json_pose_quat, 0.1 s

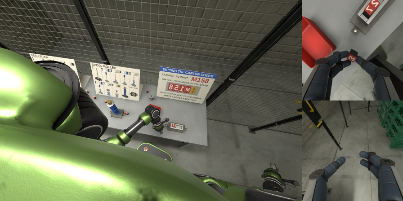R 336 -685 154, 40 -71 -58, -90 -42 -11, 35, tips 0 -26 146, 12 25 147, -12 26 147. L 306 67 79, 16 -4 -99, -65 -76 -7, 11, tips 0 14 145, 12 -17 147, -12 -10 145. Base. Head 26 63. Camera 88 26 952, 41 20 -89, 44 -90 0
{"right": {"position": [0.336, -0.685, 0.154], "rotation": [0.204, 0.735, -0.498, 0.412], "gripper": 0.035, "thumb": [0.000, -0.026, 0.146], "index": [0.012, 0.025, 0.147], "middle": [-0.012, 0.026, 0.147]}, "left": {"position": [0.306, 0.067, 0.079], "rotation": [0.009, -0.935, 0.346, -0.080], "gripper": 0.011, "thumb": [0.000, 0.014, 0.145], "index": [0.012, -0.017, 0.147], "middle": [-0.012, -0.010, 0.145]}, "base": [0.000, 0.000, 0.000], "head": [0.451, 1.098]}

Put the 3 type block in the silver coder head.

{"right": {"position": [0.336, -0.685, 0.153]}, "left": {"position": [0.312, 0.055, 0.091], "rotation": [0.002, -0.846, 0.507, -0.165], "gripper": 0.000, "thumb": [0.000, 0.010, 0.143], "index": [0.012, -0.010, 0.145], "middle": [-0.012, -0.010, 0.146]}, "head": [0.449, 1.098]}
